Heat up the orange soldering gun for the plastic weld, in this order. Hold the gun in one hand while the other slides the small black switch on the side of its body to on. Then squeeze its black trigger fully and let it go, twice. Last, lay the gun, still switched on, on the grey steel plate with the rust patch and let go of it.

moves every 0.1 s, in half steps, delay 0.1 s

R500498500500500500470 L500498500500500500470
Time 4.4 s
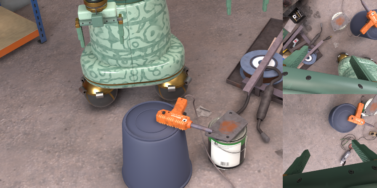C539 R459697561501600500600499505110e389633578 L579706607501600500400501495110e607647673

R502500502500504500500 L491508497498502500500
R504502501502512500500 L477526495494506501500
R506506501504522499500 L460544490490510502500
R508506501504530499500 L447558484486512504500
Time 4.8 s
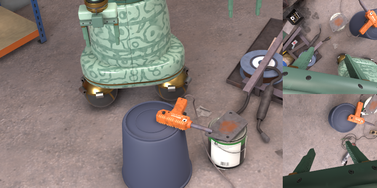C539 R460697561501600502600499496080e390634578 L574711605500600496400500499080e608647671

R510508500504534499500 L441566483484514504500e506496459
R510508500504534499500 L439566485484516502500e493536471
R510508500504534499500 L437568483484516502500
R512508500504534499500 L430572478483516505500
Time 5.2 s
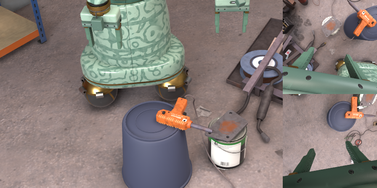C539 R462699561502600505596500471080e392638578 L562726602498599486401499510080e606655665

R512508502504534499500 L428574477483516505500
R512508502504536499500 L428574479483518505500
R512508500504536499500 L428574481481518505500
R512510500506536499500 L430574480481516505500
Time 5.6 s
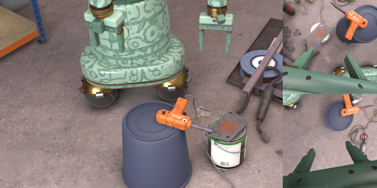C539 R465701561504600508585501447080e394641578 L547742597492596475403498522080e594677668

R512510500506536499500 L430574480483516505500
R512508500504536499500 L430574480482516503500
R512508500504536499500 L432572480482516503500
R512508500504536499500 L437568483484516502500
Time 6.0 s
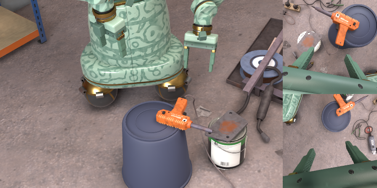C539 R467703561506599510568503426080e395645578 L533758592486593465406499534080e581690669

R512508502504536499500 L445558486486514502500
R512508500504536499500 L458544490488510504500
R512508500504536499500e505526505 L471528494492506503500
R512508500504536499500 L487512496
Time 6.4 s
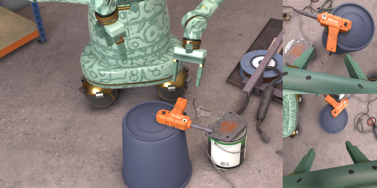C539 R470705560510599512546506411080e397649579 L524768590482589459409500541080e573695668

R512510500504536499500
R512508500504534499500
R510506500504530499500
R508504501504522499500
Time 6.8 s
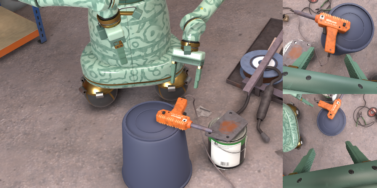C539 R473707560513598512522509403080e398653580 L523768590482589459409501541080e573696668

R506504501502514500500
hold
R500498500
hold
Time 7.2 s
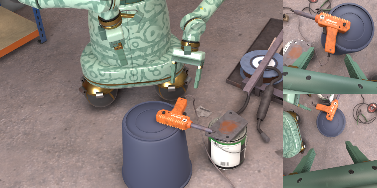C539 R473708560514598513516510402080e399654580 L523768590482589459409501541080e573696668

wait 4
R498498502
hold
hold
R500498500
L500500500
L497514494
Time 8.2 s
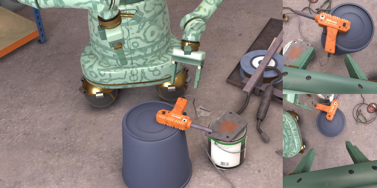C539 R473708560514598513516510402080e398654580 L523768590482589459409501541080e573696668

L492532487
L486550478498498500500
L488560474
L488558476
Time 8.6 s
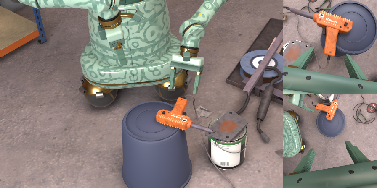C539 R473708560514598513516510402080e398654580 L522777586482589458409501541080e567699664

L490548477
L491536481
L494530487
L497516494500500498500
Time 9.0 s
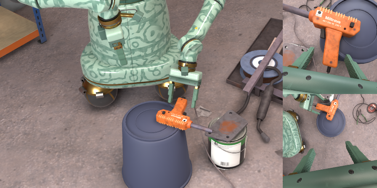C539 R473708560514598513516510402080e398654580 L520787582482589458409501541080e561702658

hold
L500498500
L502500500500500500460
L500500500500500500460
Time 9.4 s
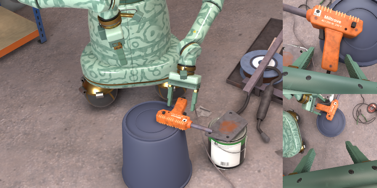C539 R473708560514598513516510402080e398654580 L519788581483589458409501541080e561702658

L500500500500500500460
L500498500500500500460
L500498500498500500490
L500498500498500500490
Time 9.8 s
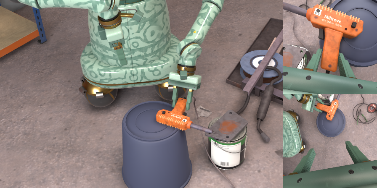C539 R473708560514598513516510402080e398654580 L519789581482589458409501541042e561702658

L500498500500500500490
hold
hold
hold
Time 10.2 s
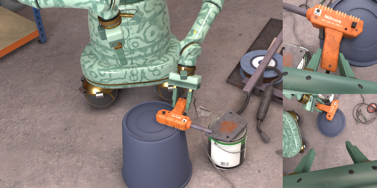C539 R473708560514598513516510402080e398654580 L519788581482589458409501541042e561702658

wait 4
L500496502
hold
R500498502
hold
R500498502500502500500 L500494500
R502500502500508500500 L500476500
R506504501502516500500 L498454498498498500500
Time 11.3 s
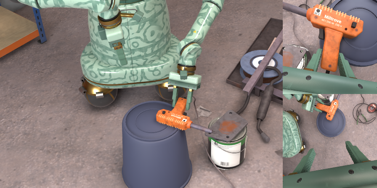C539 R473708560514598512515510402080e398654580 L519788581483589458409501541042e561702658

R510506500504524499500 L489434494496494499500
R510506498504532499500 L478418491491488495500
R512508500504536499500 L467420483486480490500
R512508500504536499500 L458434478484474488500e427522523
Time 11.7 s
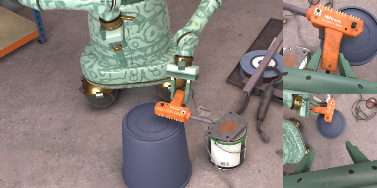C539 R475709560516598512495513401080e399657581 L517773580488588454406505534042e557703664

R512510498504536499500 L454444477484472486500
R512508498504538499500 L452444477484472486500
R514508500504538499500 L454444479484472486500
R514508500504536499500 L457448480484474486500
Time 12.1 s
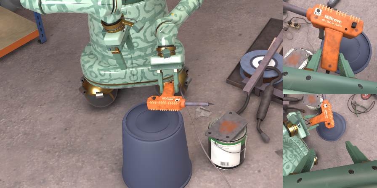C539 R478711560520597511469517407080e401661582 L507762575507583444402517513041e538707667

R512508498504536499500e508526511 L463458483486478490500
R512508498504536499500 L474470488491486493500
R514510500504538499500 L485482494493492497500
R514508500504538499500 L494492499496498499500
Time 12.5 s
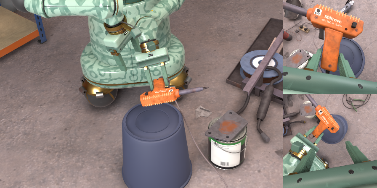C539 R481713559523597509445520419080e403666584 L501755572521577440403525498041e526707667

R512508500504538499500e503504504
R512508498504536499500e502502502
R512508498504536499500e504504501
R512508498506536499500e504504501
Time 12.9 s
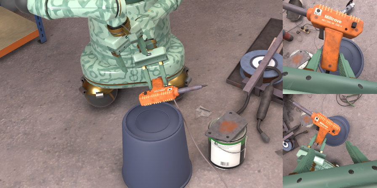C539 R484715559525597506425523438080e404668585 L501754572521577440403525497041e526707667

R512508498504538499500e507506503
R512508498504538499500e507504503
R512508498504538499500e506502501
R512508498504536499500e506498497
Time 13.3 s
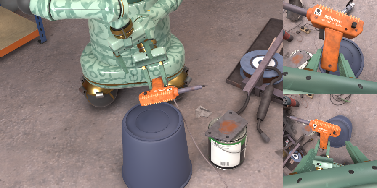C539 R486718558526596502411525463080e405668586 L501754572521577440403525497041e526707667

R512508498504536499500e506498497
R512510498506538499500e506502501
R512512498504536499500e510504502
R514520500504534499500e512506502
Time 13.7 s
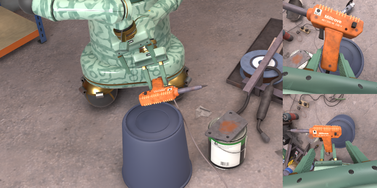C539 R489720558527596499404527489080e407668585 L501754572521577440403525497041e526707667

R518542499502526500500e519512507
R522564497502518500500e528516508
R520562497e528516510
R514550500e522516511
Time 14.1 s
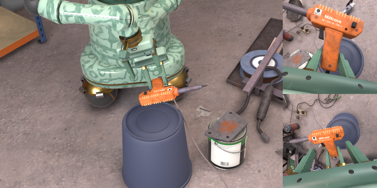C539 R493730557526596497404527507080e412671587 L501754572521577440403525497041e526707667

R506526501
R502508500
hold
R500498500
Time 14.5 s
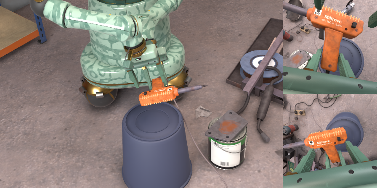C539 R494736557527596496404527506080e414673588 L500754572521577440403525497041e526707667

hold
R500502500494502499500
R502506498488504498500e490502502
R504508497483506496500e488498498
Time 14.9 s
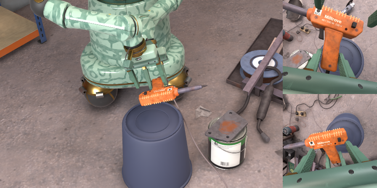C539 R494736556527596492404528507080e413673588 L501754572521577440403525497041e526707667

R504508497479508497500e490496498
R504512497481508497500e494500501
R505516495486504498500e500502502
R507518495492502499500e508502501
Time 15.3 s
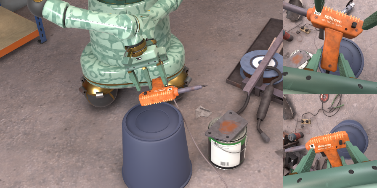C539 R495739555528593478405531508080e412673588 L501754572521577440403525497041e526707667

R512514496e514498498
R516506498e517494495
R518498497e519490495
R520492499e519486495
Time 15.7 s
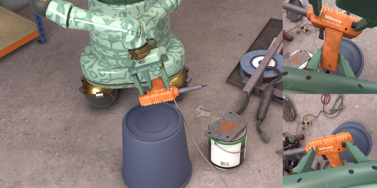C539 R498742555528593477405530508081e416672587 L501754572522577440403525497041e526707667

R522490499498500498500e519486493
R514492500
hold
hold
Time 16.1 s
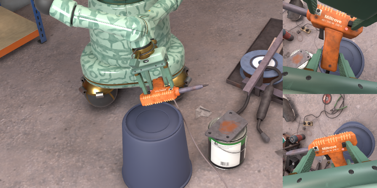C539 R501741554528593477405531508081e418670586 L501754572522576439403525496041e526707667

R504496501
R502496502
R493488507504498499500
R484482513508498499500
R486488516516496500500
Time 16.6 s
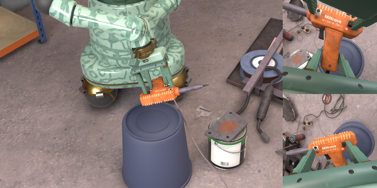C539 R500739555528593478405530508080e416669586 L501754572521577440403525497041e526707667

R493500519525494502500
R499504522529492502500
R501506522529492502500
R501508522529494502500
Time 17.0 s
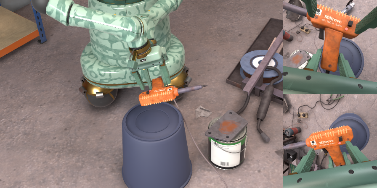C539 R498740559528596496404528508080e418668585 L501754572521577440403525498041e526707667

R503512522527494502500
R507524517518496501500
R512536512508498499500
R511540508
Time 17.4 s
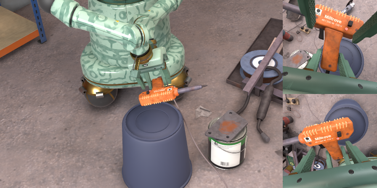C539 R500744563527595513404526509080e424670587 L501754572521577440403525498041e526707667

R509538507
R507520503
hold
R500498500
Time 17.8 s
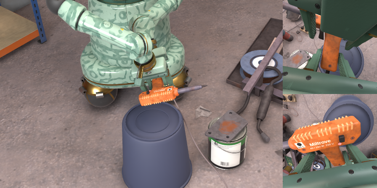C539 R501750564527595513404526509080e427673590 L501754572521577440403525497041e526707667

R500498500500500500460
R500500500500500500460
R500498500500500500460
R500498500500500500490
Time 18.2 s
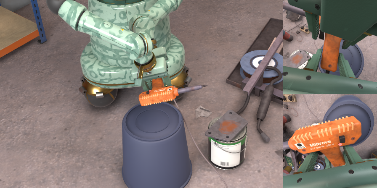C539 R501751564527595513404526509055e427673590 L501754572521577440403525498041e527707667

R502498500500500500490
R500498500500502500490
R500496500500502500490
hold
